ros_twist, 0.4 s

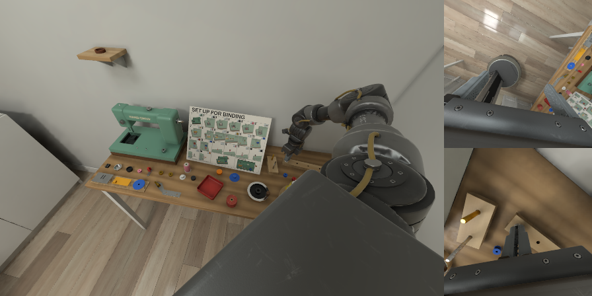R 335 -694 41, 0 0 -100, -8 -100 0, 4. L 380 280 482, 0 0 -100, 78 -62 0, 110. Base. Camera 112 -50 746, 53 -43 -73, -63 -78 0

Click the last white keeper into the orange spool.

right_twist: {linear: {x: 0.000, y: -0.001, z: 0.029}, angular: {x: 0.00, y: 0.00, z: 0.00}}
right_gripper: {position: 0.000}
left_twist: {linear: {x: 0.000, y: 0.000, z: 0.000}, angular: {x: 0.00, y: 0.00, z: 0.00}}
left_gripper: {position: 0.110}
cmd_vel: {linear: {x: 0.000, y: 0.000}, angular: {z: 0.000}}
